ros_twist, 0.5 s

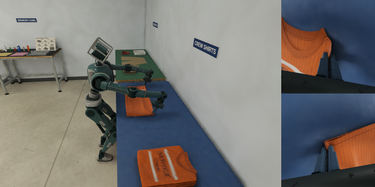R 544 -318 828, -42 0 -91, -91 0 42, 4. L 544 305 829, -41 0 -91, 91 0 -41, 4. Base. Camera 230 -1622 1756, 12 87 -47, 99 -13 1

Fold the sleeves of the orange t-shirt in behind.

right_twist: {linear: {x: 0.003, y: -0.001, z: -0.007}, angular: {x: 0.00, y: 0.02, z: 0.00}}
right_gripper: {position: 0.006}
left_twist: {linear: {x: 0.002, y: 0.001, z: -0.008}, angular: {x: 0.00, y: 0.02, z: 0.01}}
left_gripper: {position: 0.000}
cmd_vel: {linear: {x: 0.000, y: 0.000}, angular: {z: 0.000}}
